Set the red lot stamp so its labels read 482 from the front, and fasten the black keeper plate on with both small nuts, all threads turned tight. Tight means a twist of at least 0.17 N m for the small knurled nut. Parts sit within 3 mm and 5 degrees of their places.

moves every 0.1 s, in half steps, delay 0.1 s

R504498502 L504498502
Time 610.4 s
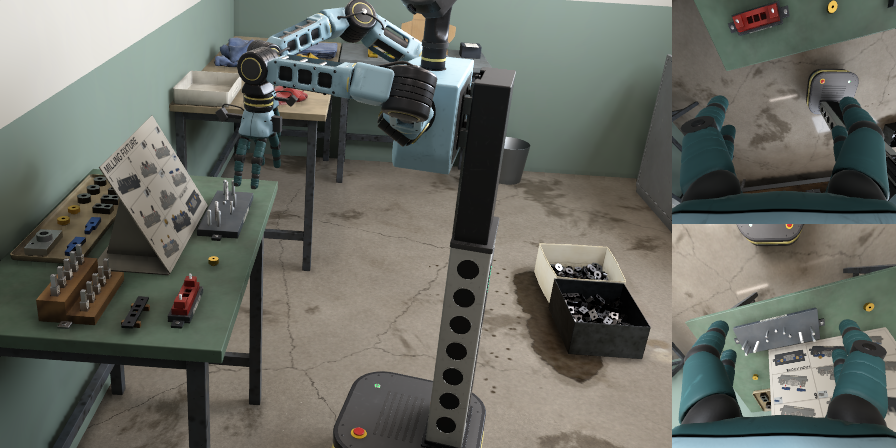C525 R458656716500600500473500404112t519434631i519566631m481566631r481434631e517585764 L465640614500600500527500596112t519566631i519434631m481434631r481566631e539589592

B501501502
B503503508
B505506516
B508509525
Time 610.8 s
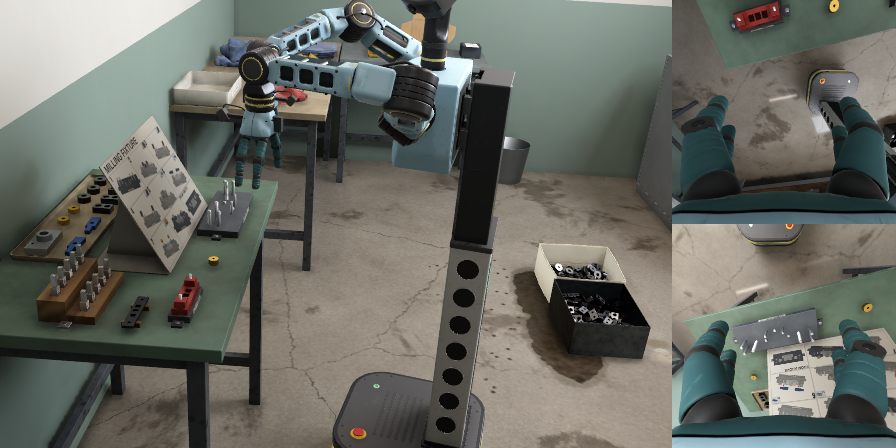C525 R457656714500600500475500403112t519434631i519566631m481566631r481434631e514585762 L466640611500600500525500597112t519566631i519434631m481434631r481566631e540589590

B511513533
B514516542
R500500500 B516519549
B518521556
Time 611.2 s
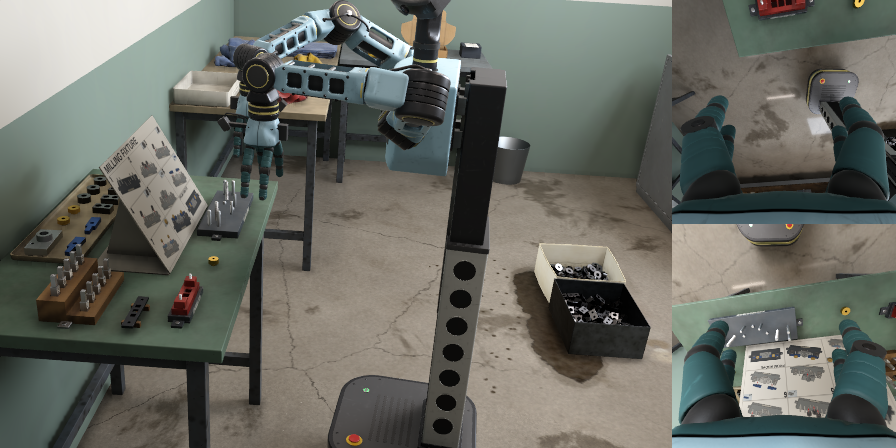C525 R450656695500600500486500401112t519434631i519566631m481566631r481434631e501585750 L471640594500600500514500599112t519566631i519434631m481434631r481566631e546589582

B519523562
B521526568
B523528573
B525530578
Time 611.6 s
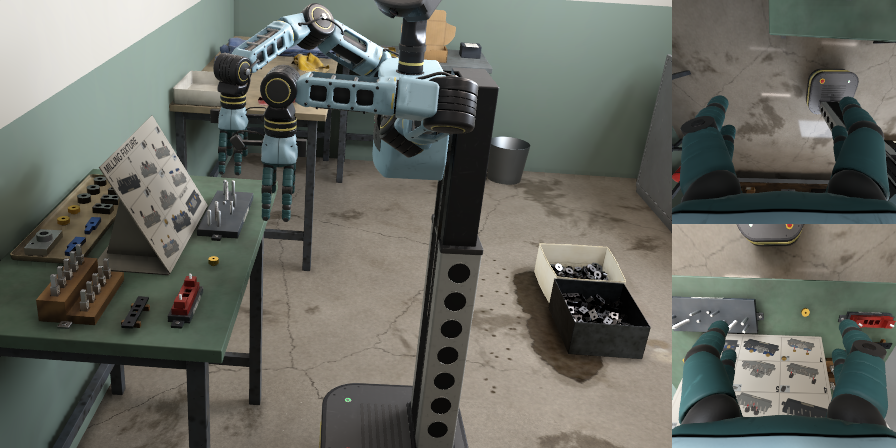C525 R443656663500600500505500400112t519434631i519566631m481566631r481434631e483585727 L483640568500600500495500600112t519566631i519434631m481434631r481566631e559589571

B525532582
B526533584
B526534586
B527534588
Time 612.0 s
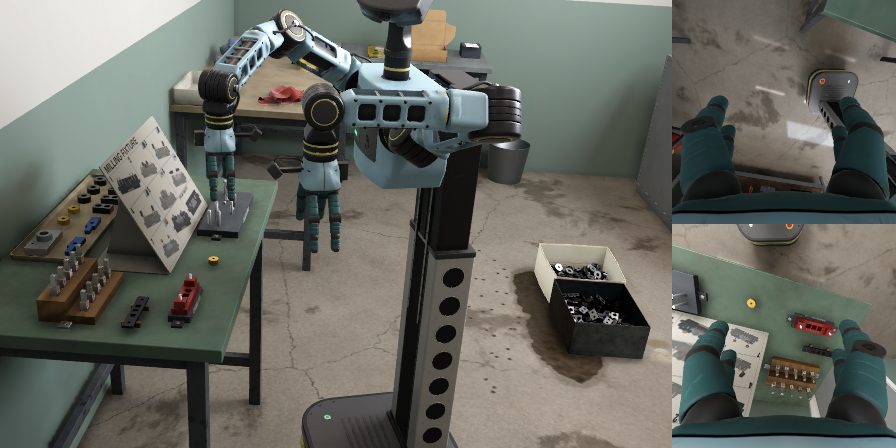C525 R444656617500600500531500405112t519434631i519566631m481566631r481434631e468585694 L508640536500600500469500595112t519566631i519434631m481434631r481566631e578589560

R504498505 B527534588
B527534587
B527534586
B526533585
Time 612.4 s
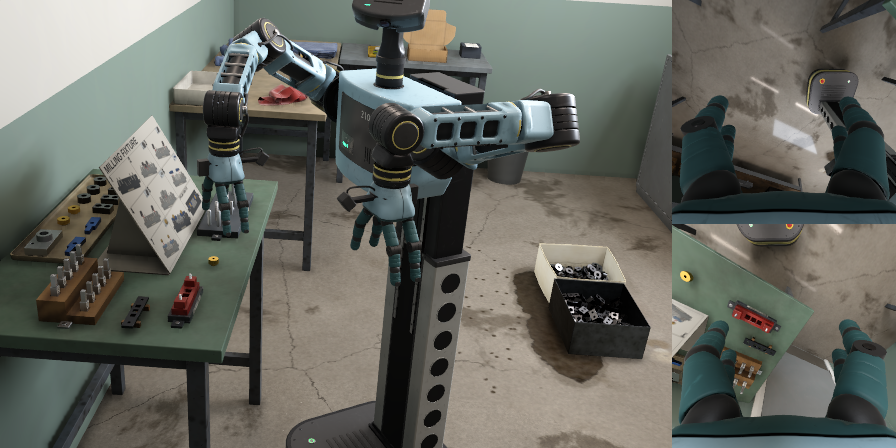C525 R456656576500600500554500416112t519434631i519566631m481566631r481434631e460585656 L538640513500600500446500584112t519566631i519434631m481434631r481566631e601589554

B525531582
B524530577
B523528572
B521526568
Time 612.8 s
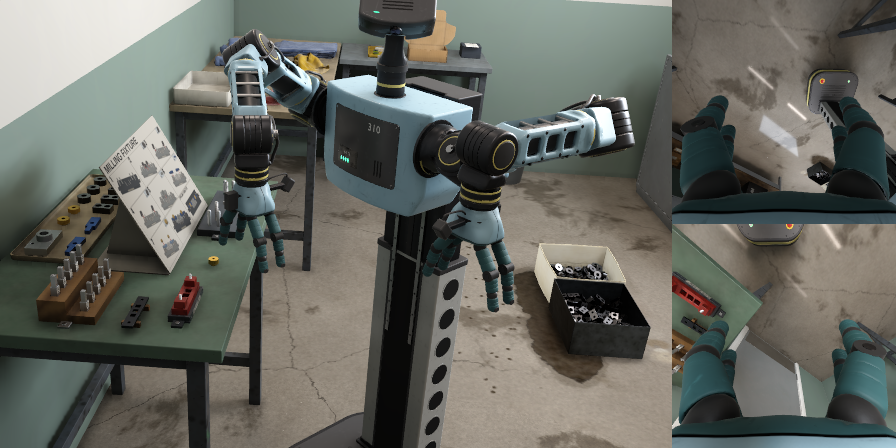C525 R473656547500600500569500428112t519434631i519566631m481566631r481434631e461585621 L565640501500600500431500572112t519566631i519434631m481434631r481566631e621589553

B519524562
B518521555
B516518548
B513515541
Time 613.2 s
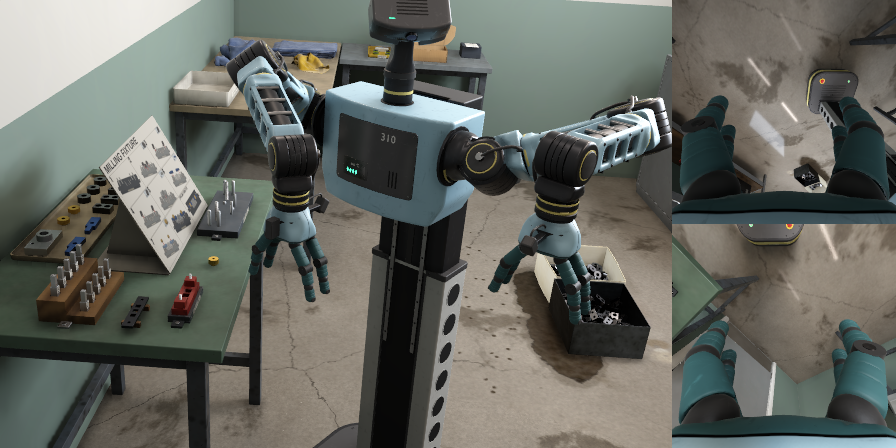C525 R492656523500600500581500441112t519434631i519566631m481566631r481434631e467585597 L591640494500600500419500559112t519566631i519434631m481434631r481566631e636589556

B510513533
B508509525
B506506516
B503503508
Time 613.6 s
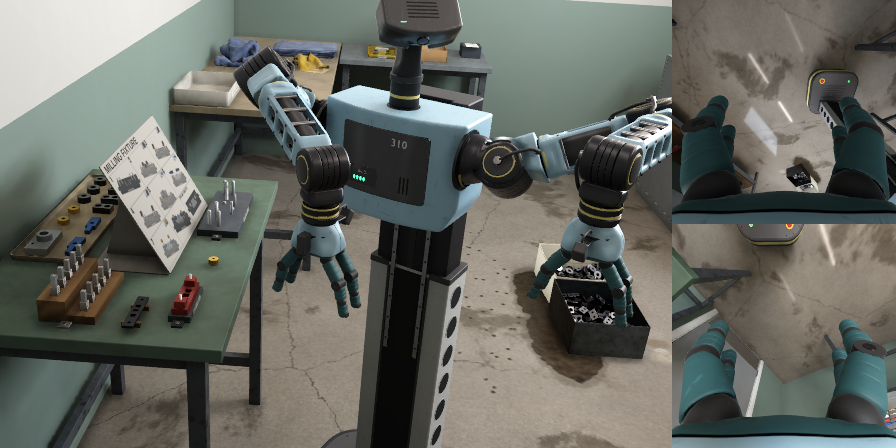C525 R500656516500600500584500446112t519434631i519566631m481566631r481434631e471585586 L601640493500600500416500554112t519566631i519434631m481434631r481566631e643589558

hold
hold
hold
hold
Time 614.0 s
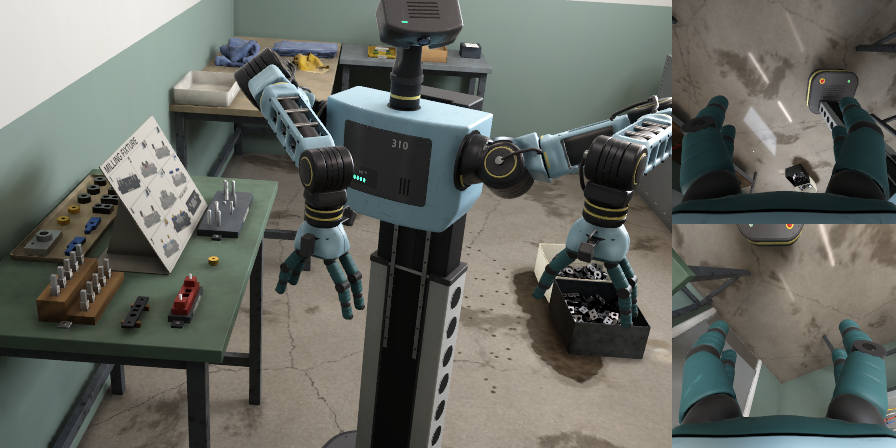C525 R500656516500600500585500447112t519434631i519566631m481566631r481434631e471585585 L601640494500600500415500553112t519566631i519434631m481434631r481566631e643589558

hold
hold
hold
hold
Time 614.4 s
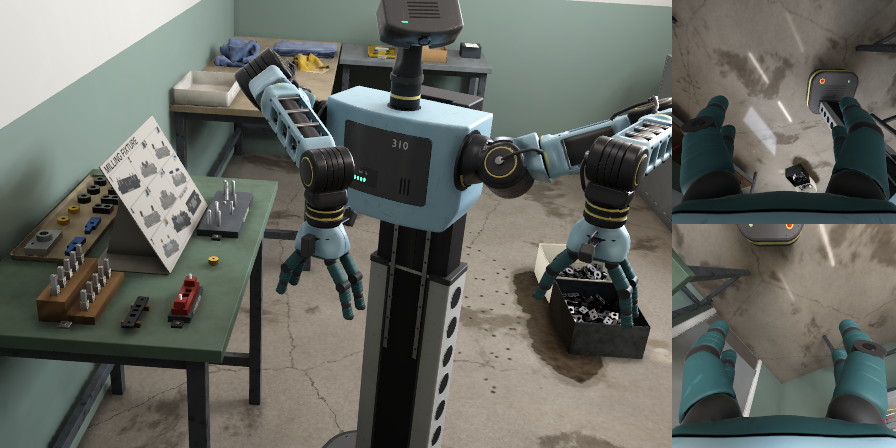C525 R501656515500600500585500447112t519434631i519566631m481566631r481434631e471585585 L601640493500600500415500553112t519566631i519434631m481434631r481566631e643589557

R477504525502498499500t500503500i500497500m500497500r500503500
R452512546506494498500t500512500i500488500m500488500r500512500
R425520570508492497500
R412524582510490497500t500511500i500489500m500489500r500511500
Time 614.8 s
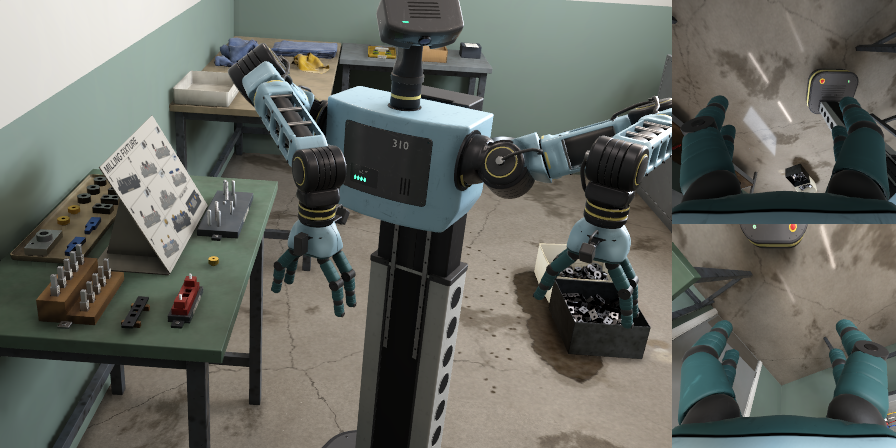C525 R493658523501600503586500450094t519445631i519556632m481556632r481444632e465582589 L601640493500600500415500553112t519566631i519434631m481434631r481566631e643589558

R407524589512490496500t500511499i500490499m500490499r500510499
R405524590513488498500t500511500i500489500m500489500r500511500
R405526590513488498500t500511500i500489500m500489500r500511500
R405526590513488498500t500512500i500488500m500488500r500512500
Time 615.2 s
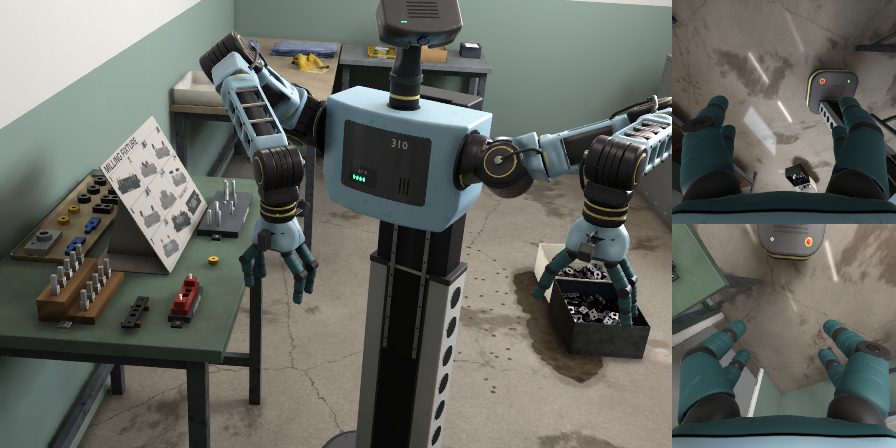C525 R478662536503600509589502455073t519456631i519546631m481546631r481454631e451580598 L601640493500600500415500553112t519566631i519434631m481434631r481566631e643589558

R405526590513490498500t500512500i500489500m500489500r500511500e419518562
R405526590512490496500t500512500i500489500m500489500r500511500e408540567
R403526591512488496500t500512500i500488500m500488500r500512500e404558573
R402526589513488498500t500512500i500488500m500488500r500512500e413564577
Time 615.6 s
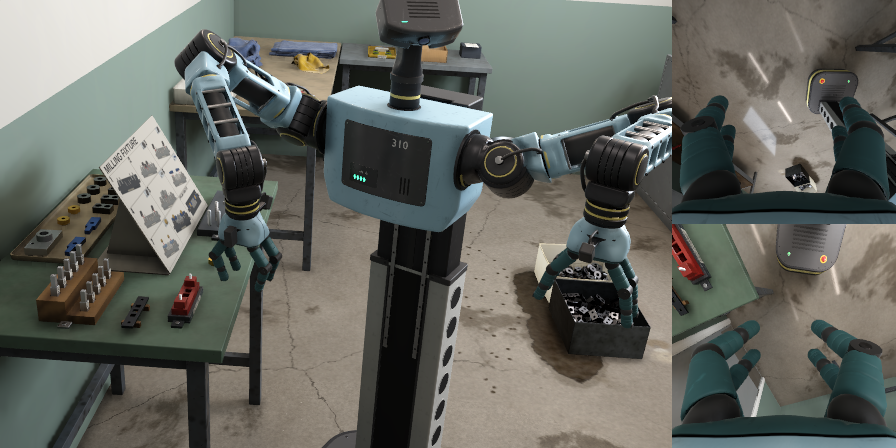C525 R463667551505599515592502461046t519471631i519533631m481533631r481467631e436585610 L601640493500600500415500553112t519566631i519434631m481434631r481566631e643589557

R402526589513488498500t500512500i500488500m500488500r500512500e425564577
R405528590513490498500t500505500i500488500m500488500r500512500e435564580
R405528590512488499500t500504500i500494500m500494500r500506500e448558580
R403528591512488499500t500501500e456562581
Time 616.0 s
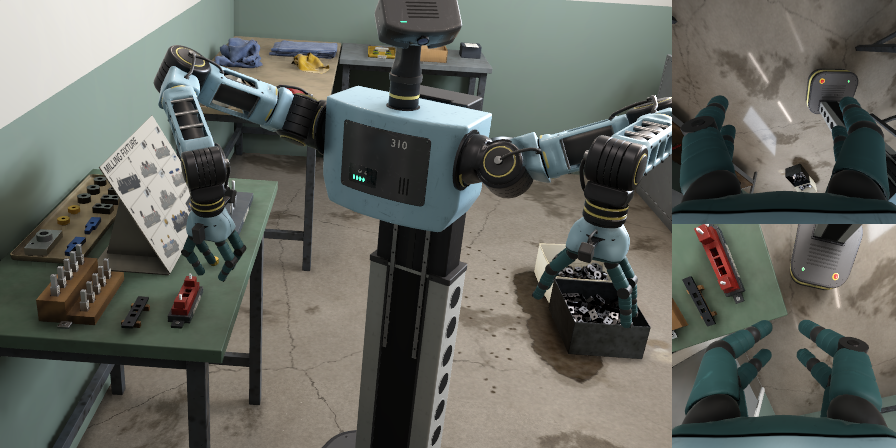C525 R447671566506597522594502467024t519480631i519520632m481520632r481480632e424596625 L601640493500600500415500553112t519566631i519434631m481434631r481566631e643589557

R402528589513488500500t500506499i500494498m500494498r500506498
R402528589513490498500t500501499i500498499m500498499r500502499e475550577
R402528589513490498500t500501500i500498500m500498500r500502500e483546576
R403526591513488498500e487546572
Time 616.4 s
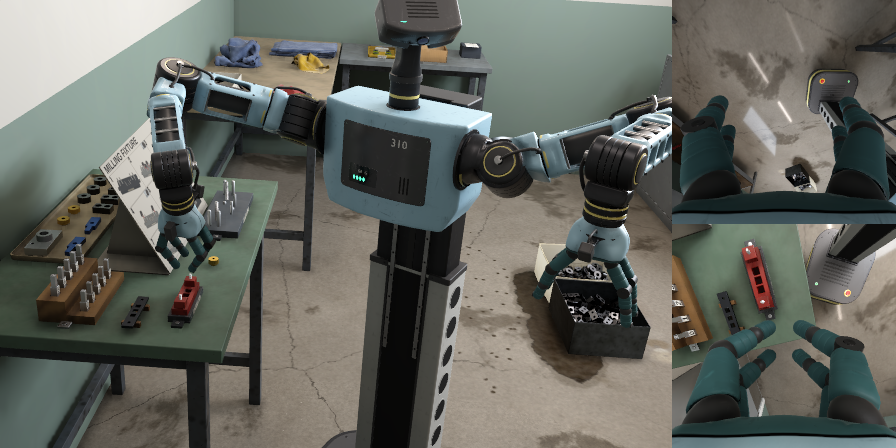C525 R428677583506595529597502474018t519483631i519518631m481518631r481482631e419604639 L601640493500600500415500553112t519566631i519434631m481434631r481566631e643589557

R403526591514488499500t500499501e494536568
R405526590514488499500e498528557
R404528588513488498500e501528554
R404528588513488498500e502532549
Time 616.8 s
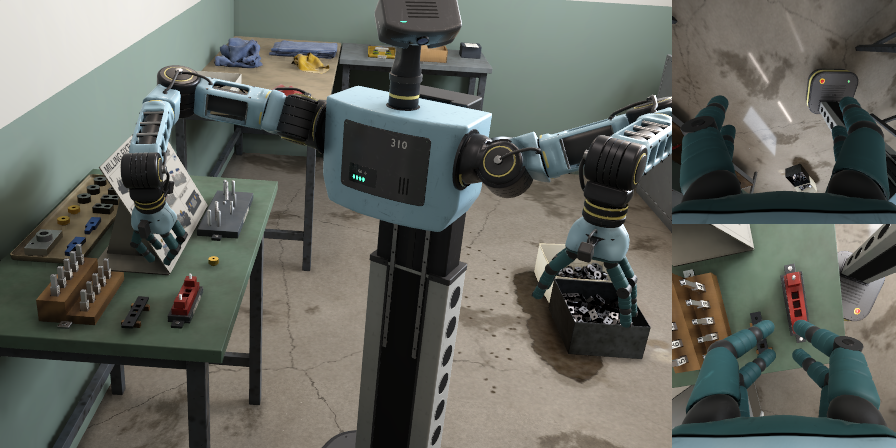C525 R412681598505593536598502481019t519482632i519518631m481518631r481482631e418610651 L601640493500600500415500553112t519566631i519434631m481434631r481566631e643589557

R404528588512488499500
R403526591512488499500
R403526591512488499500
R402526589514490499500
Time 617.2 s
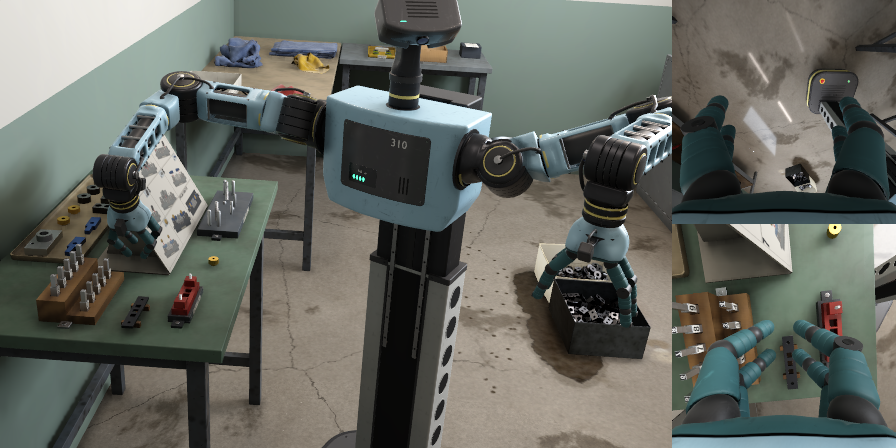C525 R396686613505591542599500488019t519482632i519518631m481518631r481482631e419615658 L601640493500600500415500553112t519566631i519434631m481434631r481566631e643589557

R404528588514488499500
R407530586513488500500
R423534574510490500500
R441536558507492500500e499518498
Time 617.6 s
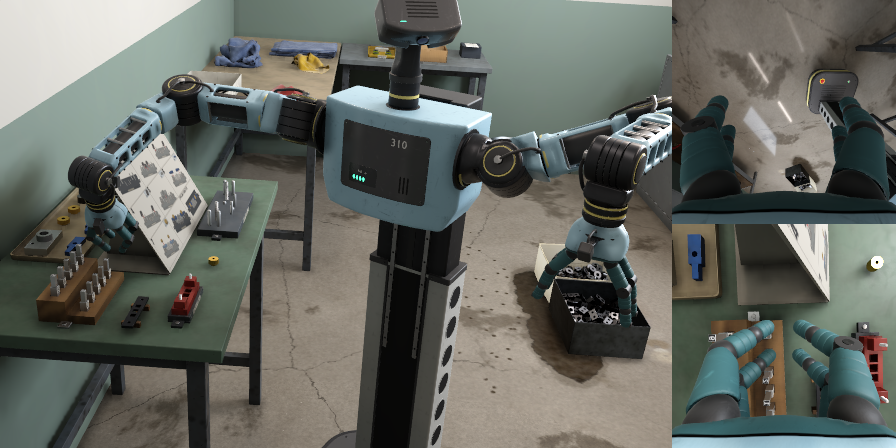C525 R382691625503588548600500493019t519482632i519518631m481518631r481482631e419618660 L601640493500600500415500553112t519566631i519434631m481434631r481566631e643589557

R465526534
R482514516
hold
hold
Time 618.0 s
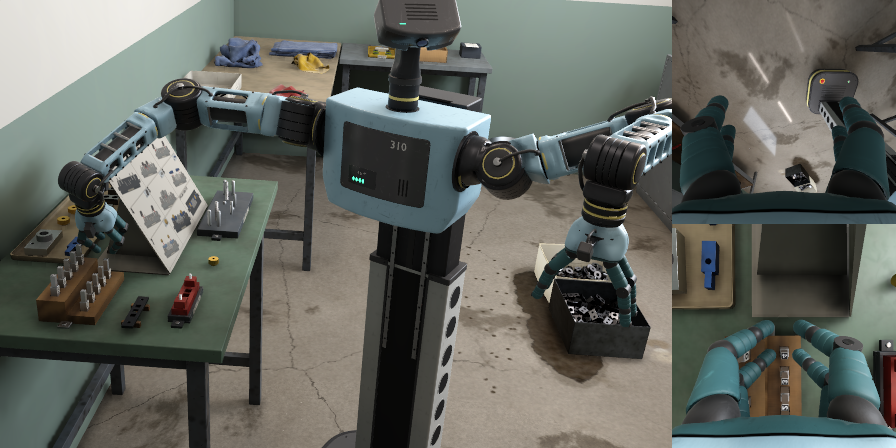C525 R377694630503587550600499495019t519482632i519518631m481518631r481482631e419619660 L601640493500600500415500553112t519566631i519434631m481434631r481566631e643590557

hold
hold
hold
R502498503
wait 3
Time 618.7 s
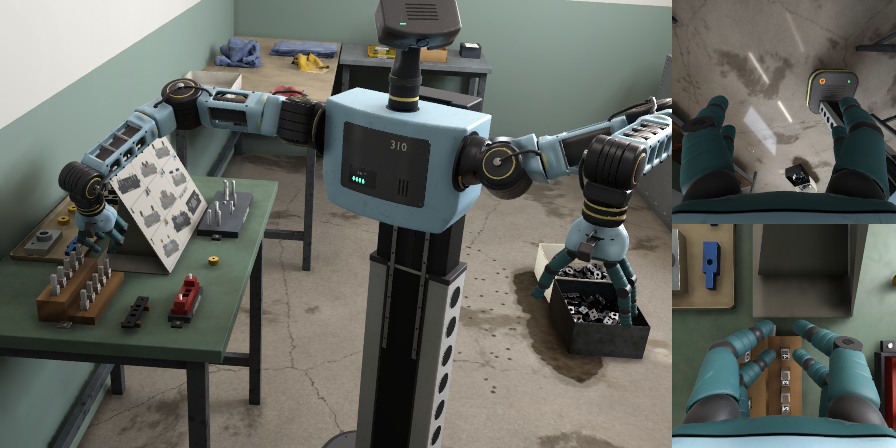C525 R378694630502587550600500496019t519482632i519518631m481518631r481482631e419619660 L601640493500600500415500553112t519566631i519434631m481434631r481566631e643590557

R505500496
R505504494501500502500
R505512494
R503522498
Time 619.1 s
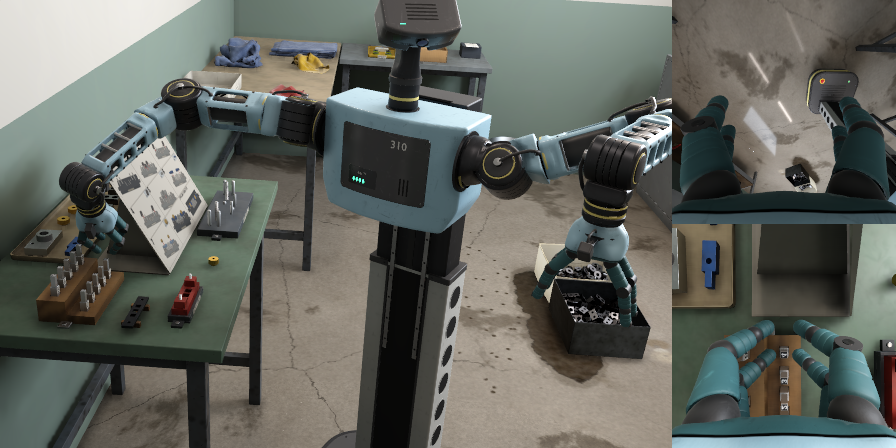C525 R378695629502587550600500496019t519482632i519518631m481518631r481482631e419619659 L601640493500600500415500553112t519566631i519434631m481434631r481566631e643590557

R503528500
R501528502
R501520502
R501514502
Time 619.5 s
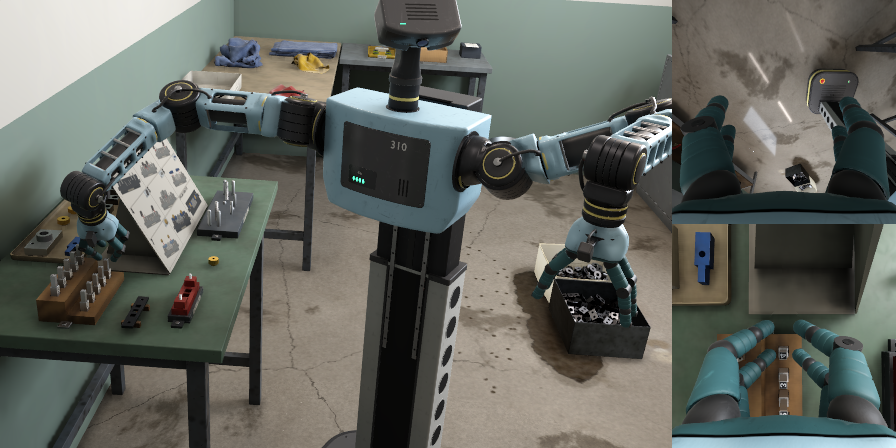C525 R378700629502586550600500496019t519482632i519518631m481518631r481482631e418620657 L601640493500600500415500553112t519566631i519434631m481434631r481566631e643590557

hold
hold
hold
Rt500506500i500495500m500495500r500505500
hold
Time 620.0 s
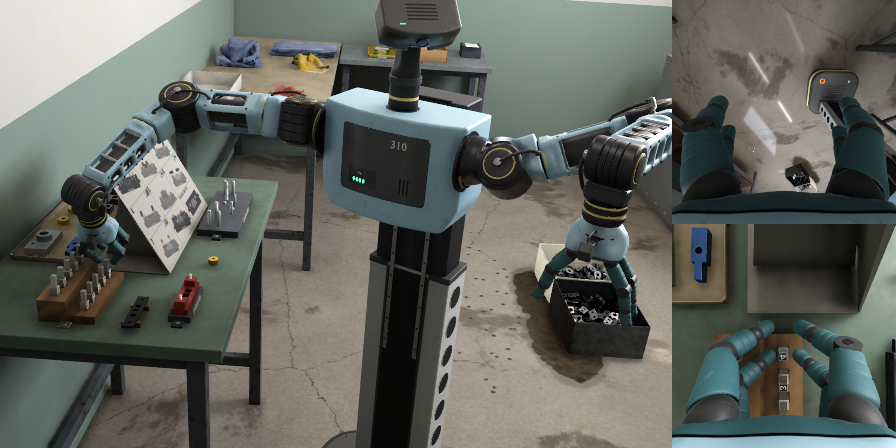C525 R378700629502586550600500496018t519483632i519517631m481517631r481483631e418620657 L601640493500600500415500553112t519566631i519434631m481434631r481566631e643590557

Rt500506500i500495500m500495500r500505500
Rt500506500i500494500m500494500r500506500
Rt500506500i500495500m500495500r500506500
Rt500506500i500495500m500494500r500503500
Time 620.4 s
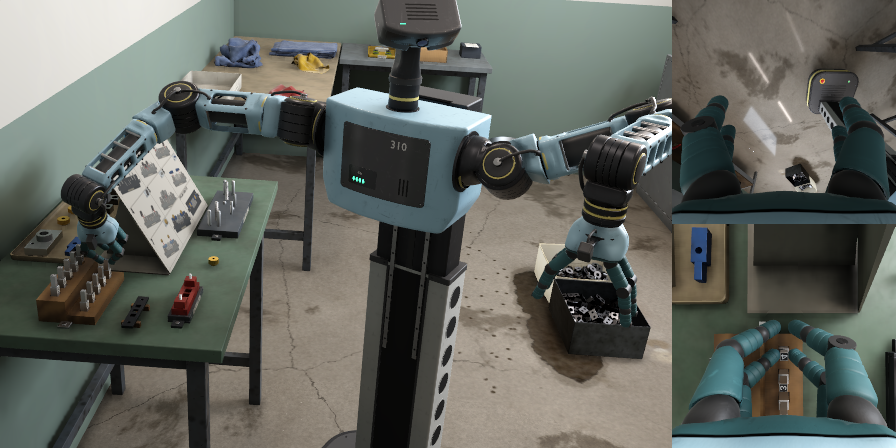C525 R378700629502586550600500496001t519492632i519510631m481511632r481489632e418620657 L601640493500600500415500553112t519566631i519434631m481434631r481566631e643590557

Rt500505499i500494499m500500499r500500499
R501496502t500502499i500497499m500495498r500505498
R501490502t500506496i500490495m500488494r500514494
R503478500t500503498i500496497m500493497r500508497
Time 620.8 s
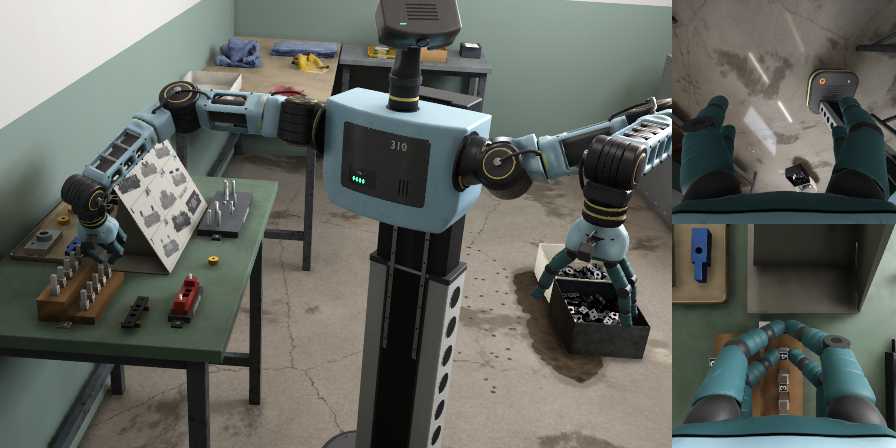C525 R378700629502586550600500496000t519494631i519507631m481511631r481489632e418620657 L601640493500600500415500553112t519566631i519434631m481434631r481566631e643590557

R507466500i500496498
R524454489
R543450480i500496499
R539462483
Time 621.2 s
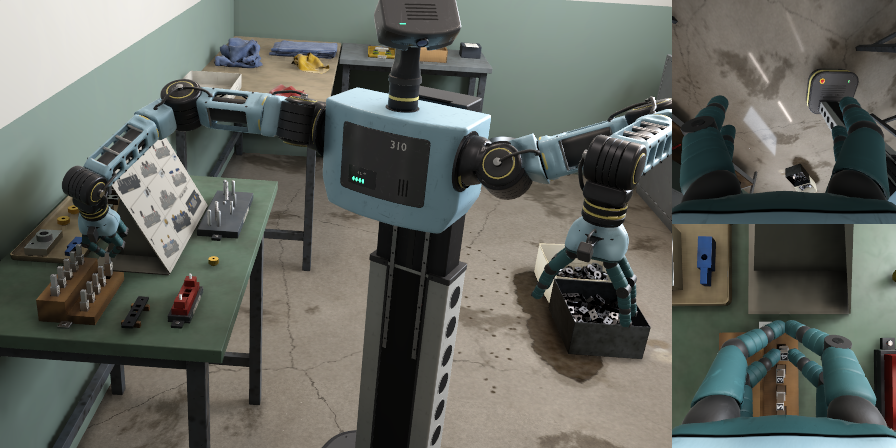C525 R381693627502587550600501496000t519495630i519508631m481511631r481489631e419619660 L601640494500600500415500553112t519566631i519434631m481434631r481566631e643590557

hold
Rt500502499i500497498
R503498500
hold
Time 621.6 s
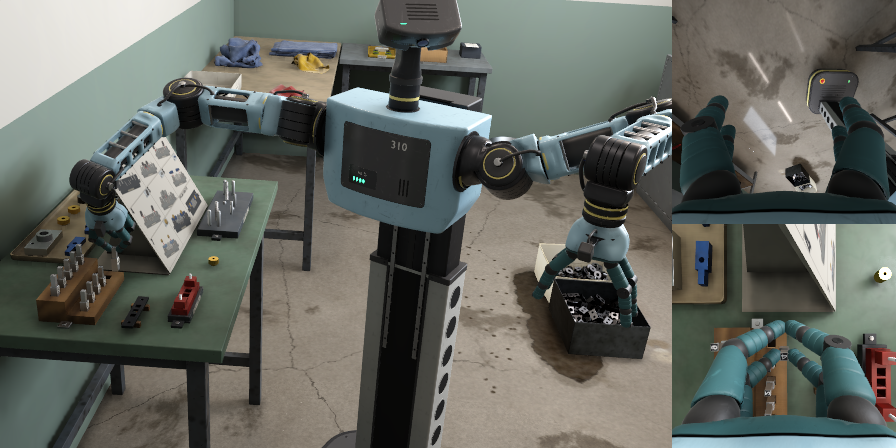C525 R384691626502586550600501496000t519495630i519508630m481511631r481489631e419619661 L601640493500600500415500553112t519566631i519434631m481434631r481566631e643590557

hold
R501498502
R515498493
R553498474
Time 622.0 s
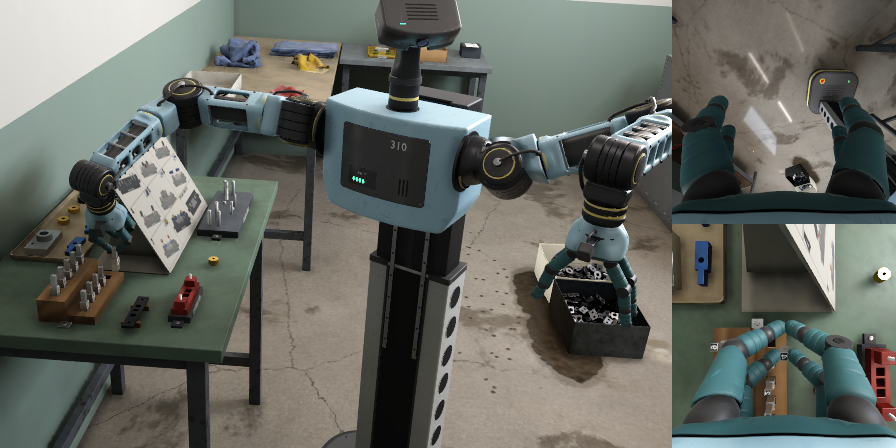C525 R385691625502586550600500496000t519495630i519508630m481511631r481489631e419619661 L601640493500600500415500553112t519566631i519434631m481434631r481566631e643590557

R593498454
R619496442
R627496439
R628496438
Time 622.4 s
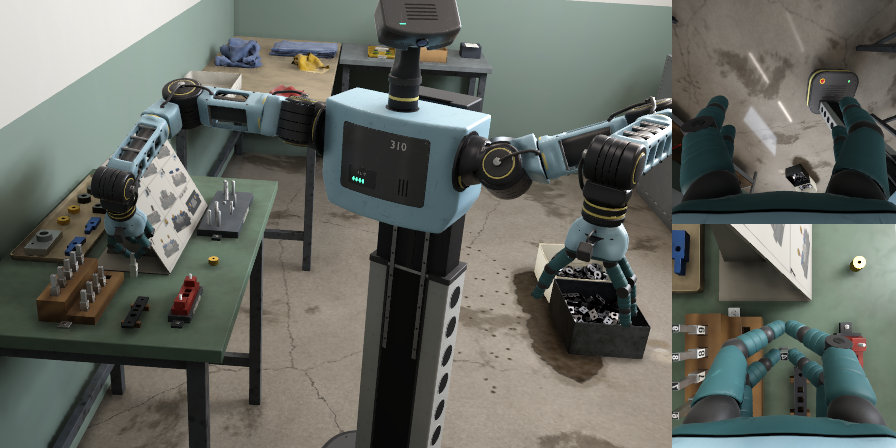C525 R402691616501586550600501496000t519495630i519508630m481511631r481489631e419619659 L601640493500600500415500553112t519566631i519434631m481434631r481566631e643590557

R625498440
R619500442e490488444
R602506452
R572516466
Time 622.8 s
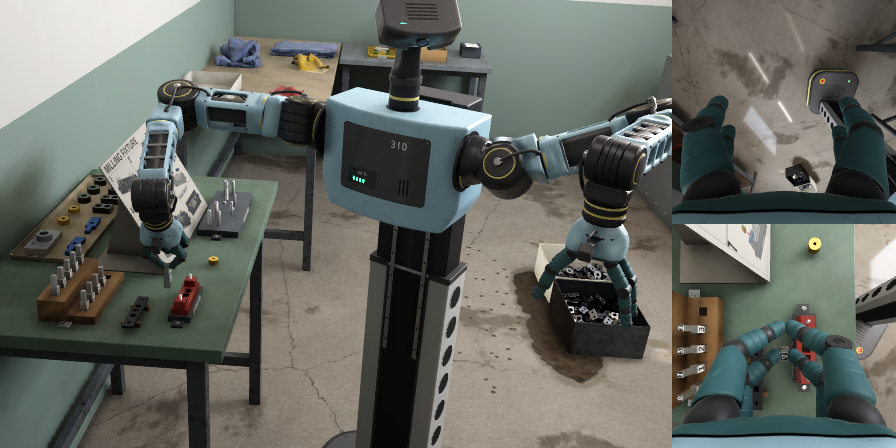C525 R423691605501586550600501496000t519495630i519508630m481511631r481489631e417618651 L601640493500600500415500553112t519566631i519434631m481434631r481566631e643589557

R543520480
R520516493
hold
hold
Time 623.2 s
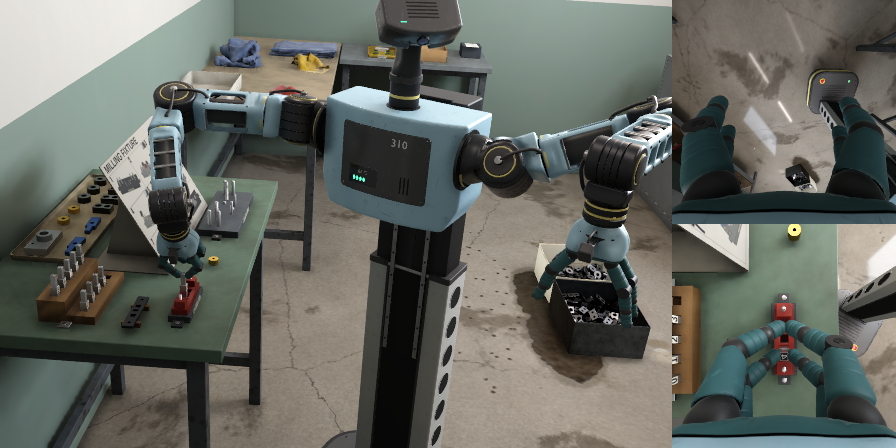C525 R427694604502586550600501496000t519495630i519508630m481511631r481489631e417618647 L601640493500600500415500553112t519566631i519434631m481434631r481566631e643589557

hold
hold
hold
R498502501
R498506501497500500500
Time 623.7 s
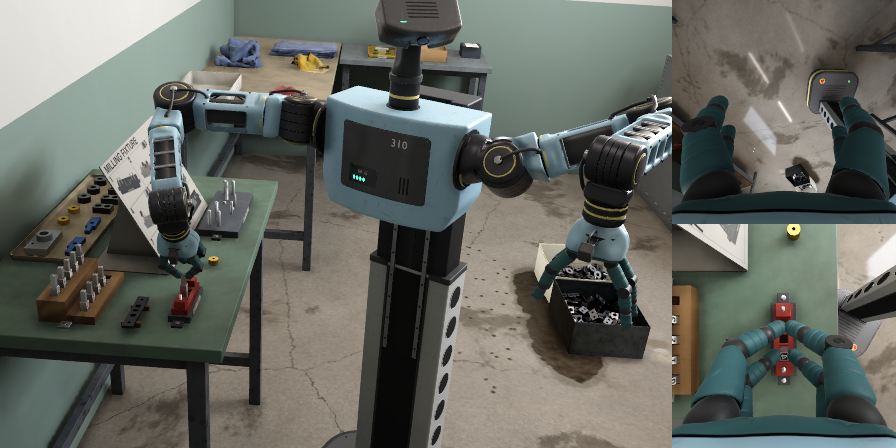C525 R427694604502586550600500496000t519495630i519508630m481511631r481489631e417618647 L601640493500600500415500553112t519566631i519434631m481434631r481566631e643589557

R498510501
R500512503
R500518503
R501520502
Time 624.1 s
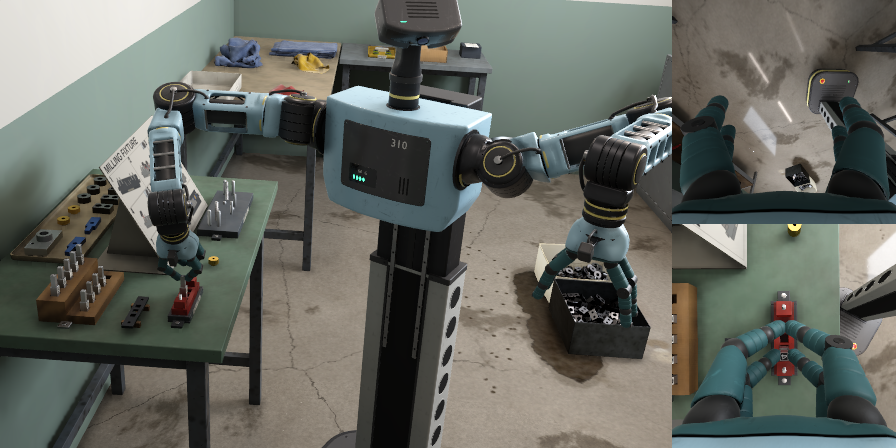C525 R427696603502587549600500496000t519495630i519508630m481511631r481489631e417619647 L601640493500600500415500553112t519566631i519434631m481434631r481566631e643589557

R501520502
R501516502
Ri500497499
hold
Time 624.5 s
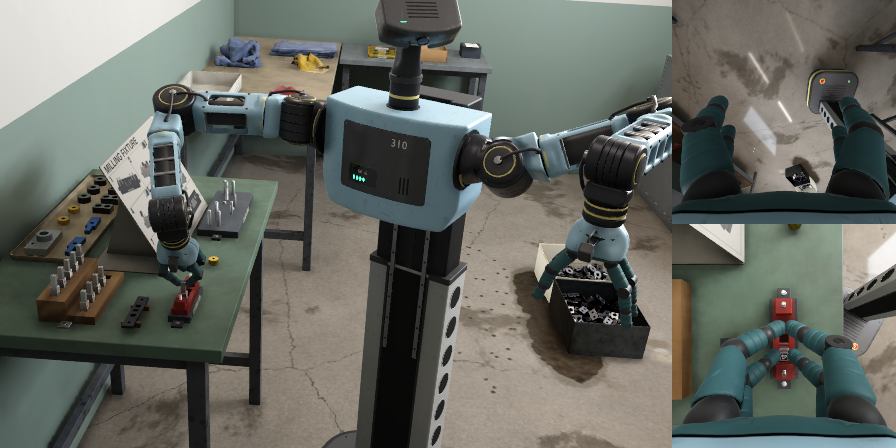C525 R427699603502587549600500496000t519495630i519508630m481511631r481489631e417620646 L601640493500600500415500553112t519566631i519434631m481434631r481566631e643589557

Rm500493498
hold
hold
hold
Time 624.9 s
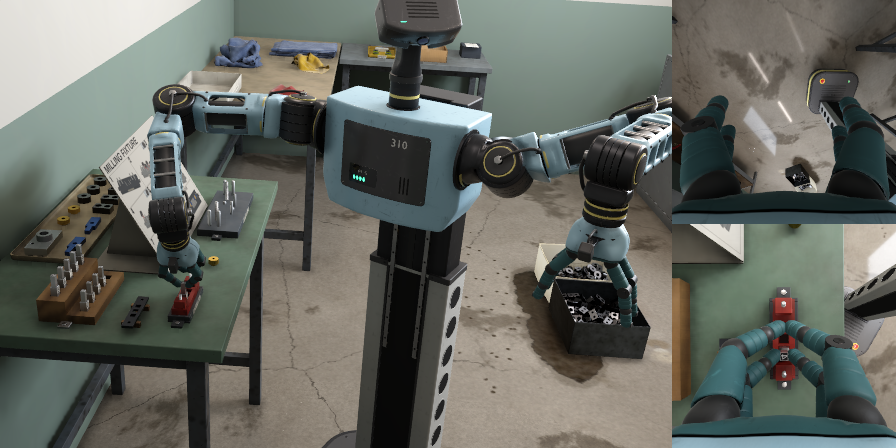C525 R427699603502587549600500496000t519495630i519508630m481511632r481489631e417620646 L601640493500600500415500553112t519566631i519434631m481434631r481566631e643589557

Rt500500499i500498499m500494498r500506498
Rt500495500i500503500m500499499r500501499
Rt500489501i500508501m500505500r500495500
Rt500488501i500510501m500507500r500494500
Rt500492501i500507501m500507500r500494500
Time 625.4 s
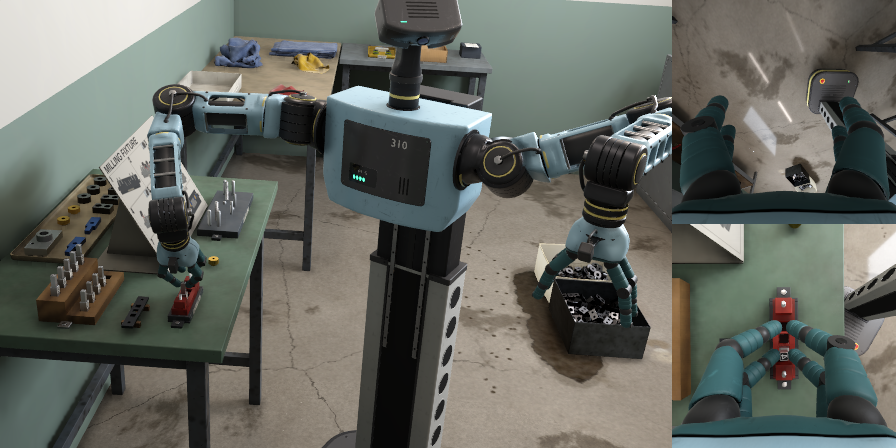C525 R427699603502587549600500496015t519484631i519515631m481515632r481485631e417620646 L601640493500600500415500553112t519566631i519434631m481434631r481566631e643589557

Ri500504500m500504499
hold
hold
R500490503
R498472501
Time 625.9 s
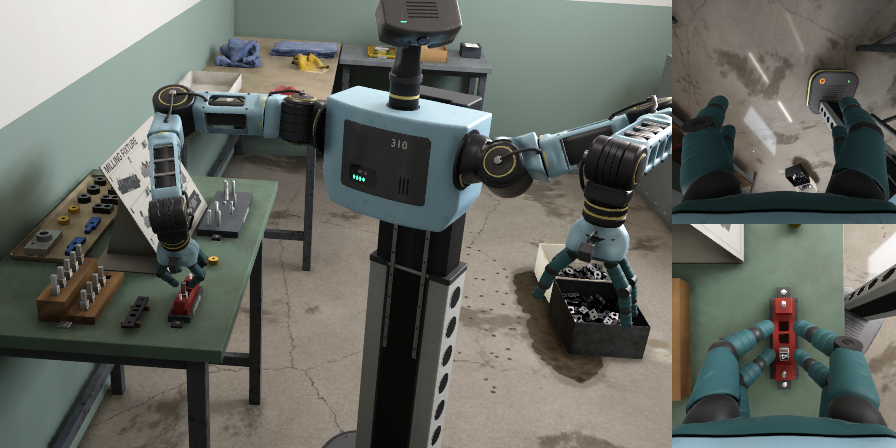C525 R427699603502587549600500496019t519482631i519517631m481518631r481482631e417620646 L601640493500600500415500553112t519566631i519434631m481434631r481566631e643589557

R486454505
R467442510
R439446519
R409462526
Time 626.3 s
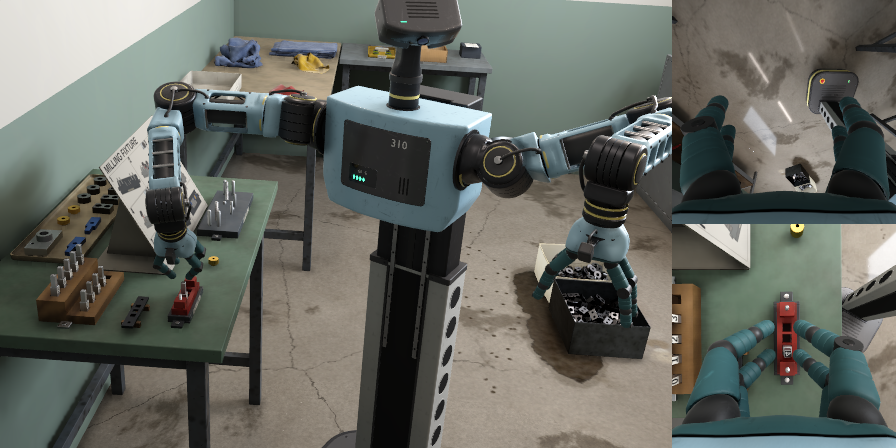C525 R422690605502587549600500496019t519482631i519518631m481518631r481482631e417618650 L601640493500600500415500553112t519566631i519434631m481434631r481566631e643589557

R389478532
R378488535
R375490534e502494506
R374490536
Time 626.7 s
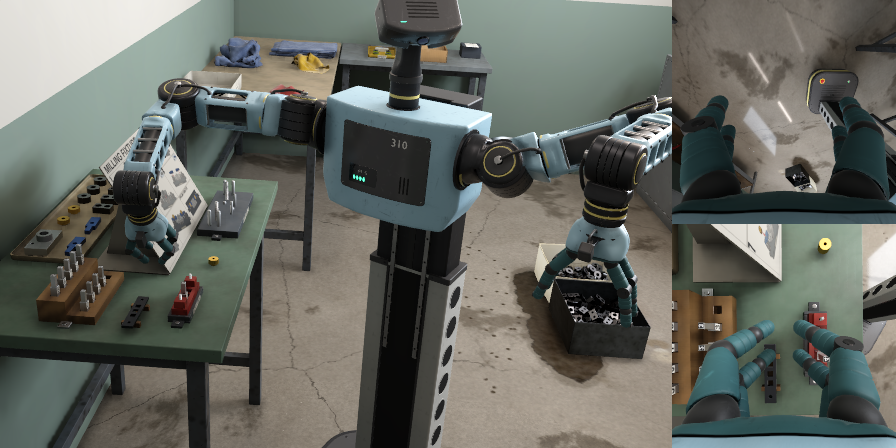C525 R402687610503587549600499495019t519482631i519518631m481518631r481482631e418618654 L601640493500600500415500553112t519566631i519434631m481434631r481566631e643589557

R373490534r500501500
R374490536
R375492534502498503500
R375492534
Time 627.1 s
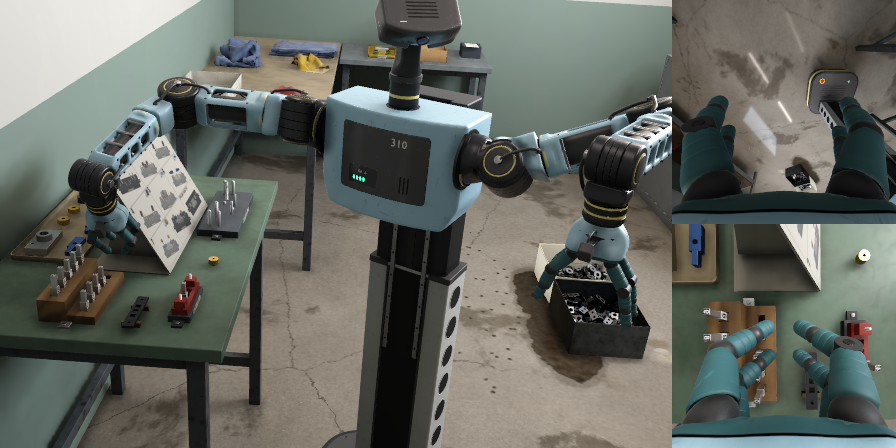C525 R383686615504587549600499495019t519482631i519518631m481518631r481483631e417617652 L601640493500600500415500553112t519566631i519434631m481434631r481566631e643589557

R387498530
R410510523
R441514515
R469512509
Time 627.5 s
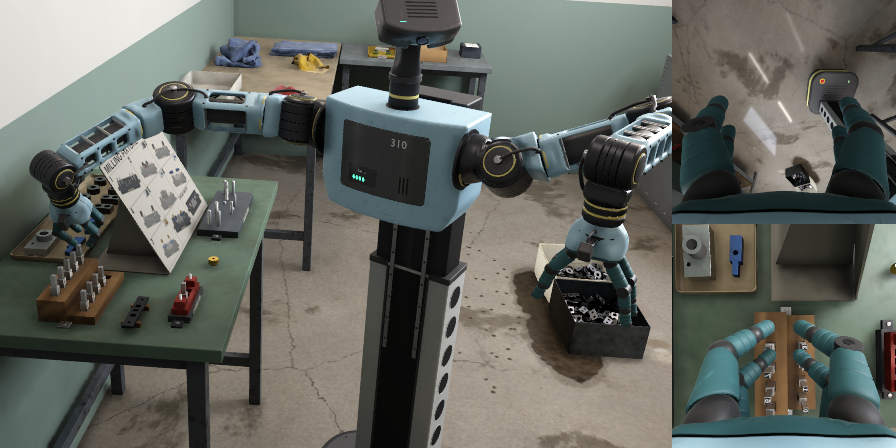C525 R365686620503587550600499495019t519482631i519518631m481518631r481483631e417619643 L601640493500600500415500553112t519566631i519434631m481434631r481566631e643589557

hold
hold
hold
R503500500500500500500
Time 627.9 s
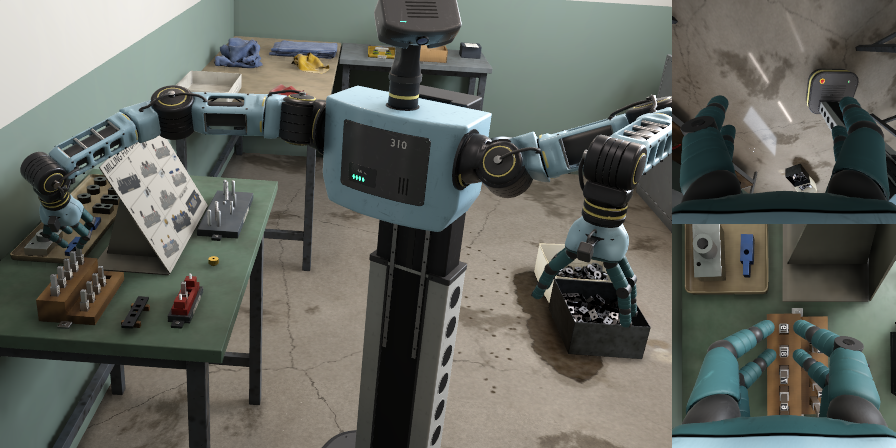C525 R363687620502587550600500496019t519482631i519518631m481518631r481483631e417619642 L601640493500600500415500553112t519566631i519434631m481434631r481566631e643589557

hold
hold
R501510502
R501520502
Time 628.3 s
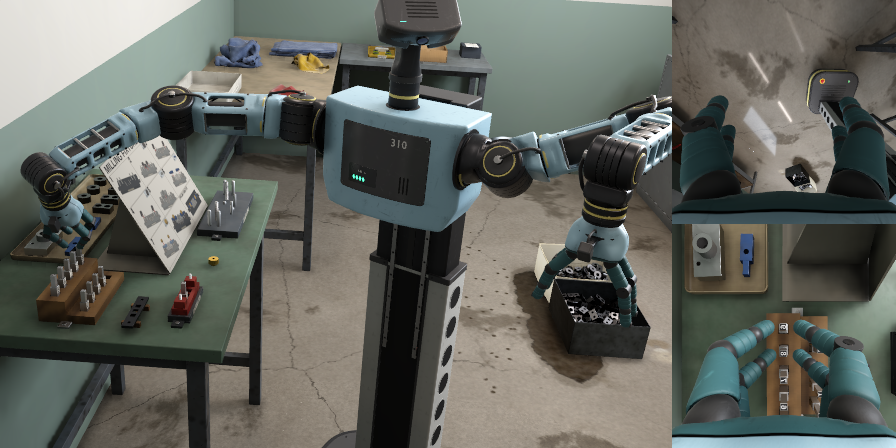C525 R363688620502587550600500496019t519482631i519518631m481518631r481483631e417619642 L601640493500600500415500553112t519566631i519434631m481434631r481566631e643589557

R501526502
R501524502
R501518502
R501512502
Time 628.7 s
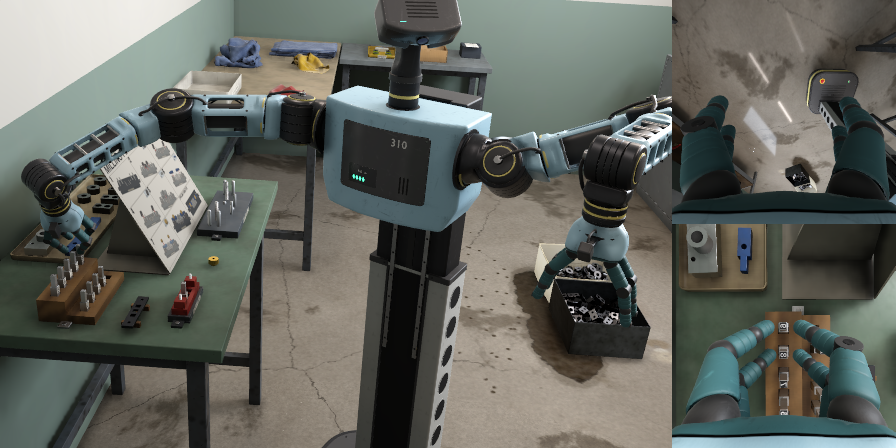C525 R363692620502586550600500496019t519482631i519518631m481518631r481483631e417621640 L601640493500600500415500553112t519566631i519434631m481434631r481566631e643589557

hold
hold
hold
Rt500506500i500495500m500496501r500506500
hold
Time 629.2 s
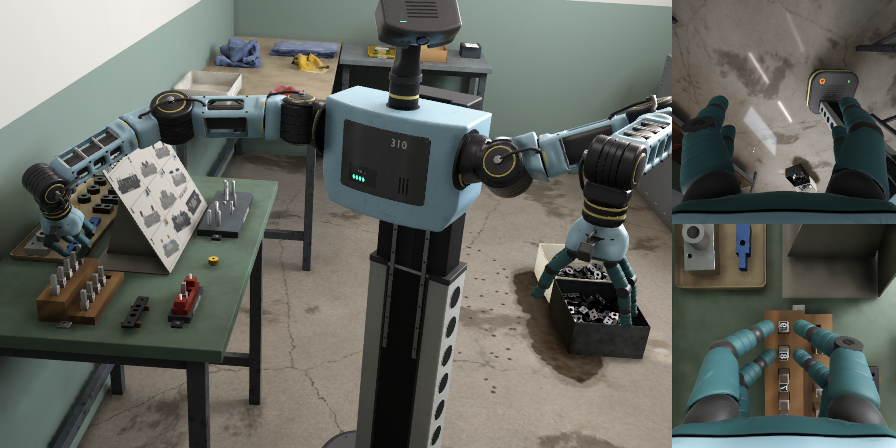C525 R363693620502587550600500496019t519483631i519518631m481518631r481483631e417621640 L601640493500600500415500553112t519566631i519434631m481434631r481566631e643589557

Rm500496500r500506499
Rt500506500i500495500m500494500r500506500
Rt500506500i500495500m500494500r500506500
Rt500506500i500495500r500505500
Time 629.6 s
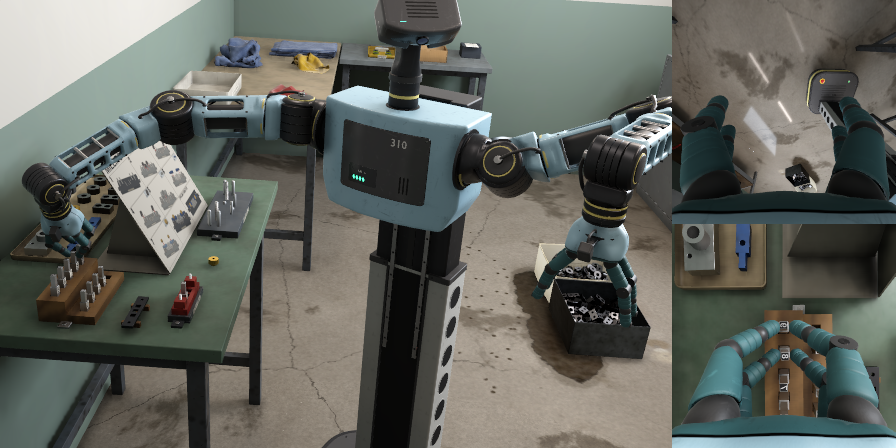C525 R363693620502587550600500496006t519490631i519512631m481513631r481489631e417621640 L601640493500600500415500553112t519566631i519434631m481434631r481566631e643589557

Rt500505499i500495500m500500499r500500499
Rt500503500i500495500r500500499
R501498502t500502499i500498499m500494498r500506498
R501494502t500503498i500496497m500491497r500509497
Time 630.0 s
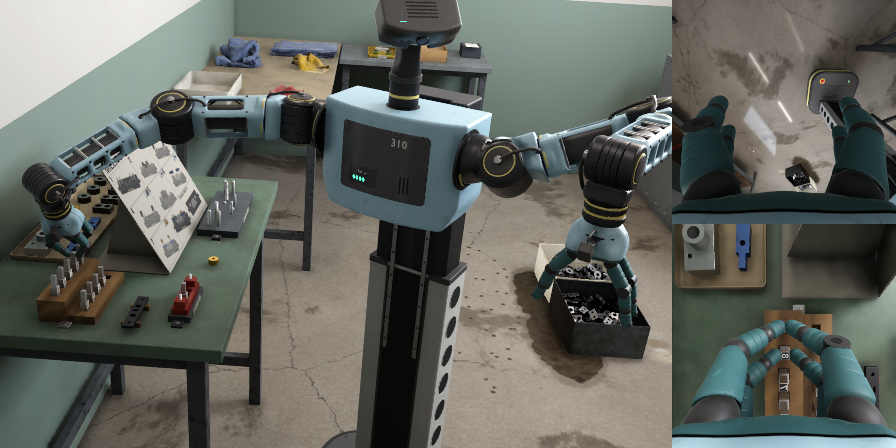C525 R363693620502587550600500496000t519494632i519508632m481513631r481489632e417621640 L601640493500600500415500553112t519566631i519434631m481434631r481566631e643589557

R503484500i500496497m500491498
R504474502
R508460501t500503499
R520444500500502500500
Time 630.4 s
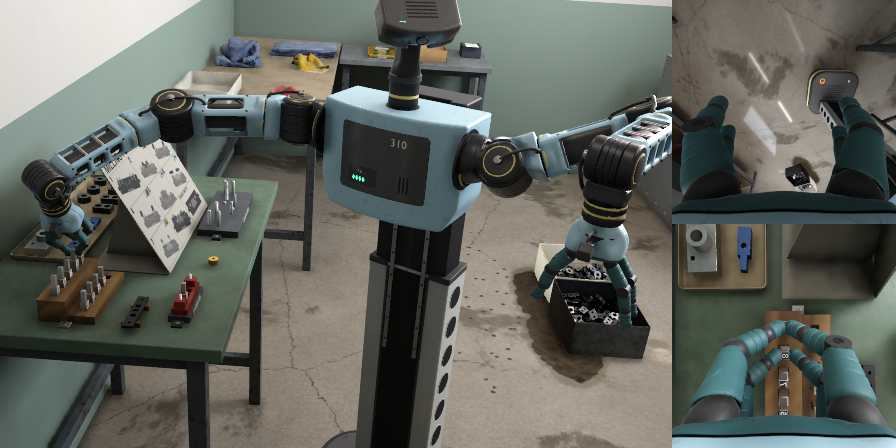C525 R363688620502587550600500496000t519495631i519508630m481512632r481490632e417620642 L601640493500600500415500553112t519566631i519434631m481434631r481566631e643589557

R523446497
R519464498
hold
hold
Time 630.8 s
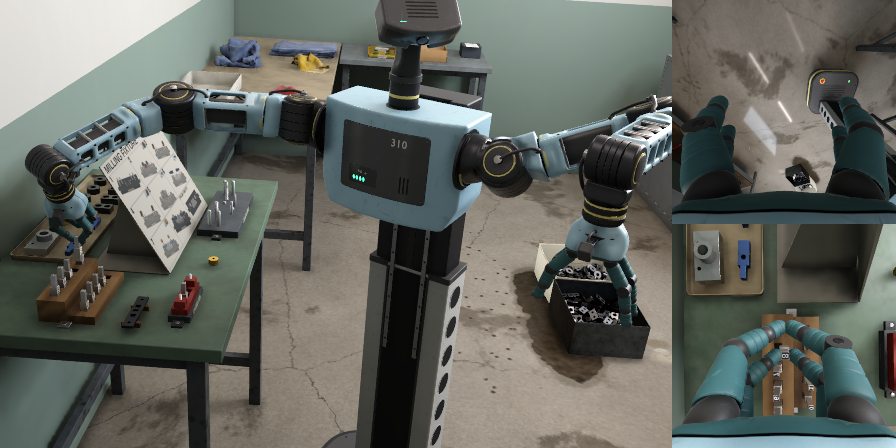C525 R366682620502587550600500495000t519495631i519508630m481512632r481490632e417617645 L601640494500600500415500553112t519566631i519434631m481434631r481566631e643589557

hold
hold
hold
R538494497e502488519
